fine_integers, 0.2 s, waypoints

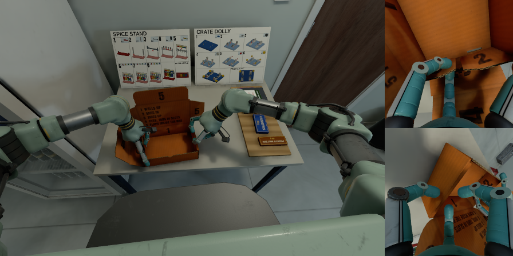R 485 -60 78, -4 56 -83, -6 82 56, 35, tips 0 -26 133, 22 13 133, -22 13 133. L 496 169 44, 2 -14 -99, -96 -28 2, 68, tips 0 112 126, 8 2 142, -6 -2 142. Base. Head -6 54. Camera 100 -7 683, 58 -6 -81, -10 -99 0
48541,-5964,7769,1138,-29817,-9169,3500,0,-2565,13271,2198,1281,13261,-2193,1283,13282,49568,16928,4440,24275,-18263,1488,6819,0,11240,12593,778,197,14224,-566,-153,14170,0,0,0,-1033,9420

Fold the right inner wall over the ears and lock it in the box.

48641,-6140,6648,968,-29672,-9535,3500,0,-2627,13229,2235,1268,13238,-2250,1253,13289,49562,16919,4448,24270,-18255,1506,6789,0,11164,12620,-674,171,13481,726,304,13372,4,-4,3,-1026,9418
